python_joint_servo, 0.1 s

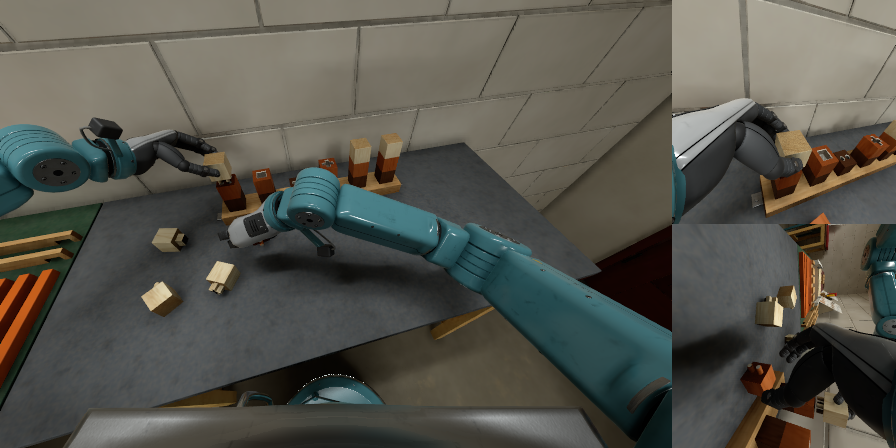R joints 65 4 -70 101 47 -59 -43, 446 171 68, 58 27 -77, -41 91 0, 59, tips 15 10 124, 21 84 125, 4 84 126. L joints 73 76 -66 115 73 -33 74, 554 257 160, 19 -73 -66, -97 -25 -1, 34, tips 16 -21 124, 22 -70 125, 4 -70 125. Torso joints 252. Base. Camera 165 0 459, 61 0 -79, 0 -100 0
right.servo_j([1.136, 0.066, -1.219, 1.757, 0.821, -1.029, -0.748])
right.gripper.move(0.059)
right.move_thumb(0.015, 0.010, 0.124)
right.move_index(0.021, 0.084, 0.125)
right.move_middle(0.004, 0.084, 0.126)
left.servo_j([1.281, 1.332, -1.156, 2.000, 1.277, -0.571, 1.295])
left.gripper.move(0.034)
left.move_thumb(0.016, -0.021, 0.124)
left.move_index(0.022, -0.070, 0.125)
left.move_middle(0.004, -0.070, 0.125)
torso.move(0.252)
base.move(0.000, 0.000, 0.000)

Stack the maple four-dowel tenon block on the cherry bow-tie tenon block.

right.move_thumb(0.015, 0.009, 0.124)
left.servo_j([1.265, 1.331, -1.162, 1.992, 1.283, -0.539, 1.277])
left.gripper.move(0.019)
left.move_thumb(0.018, -0.047, 0.117)
left.move_index(0.021, -0.053, 0.120)
left.move_middle(0.004, -0.061, 0.122)
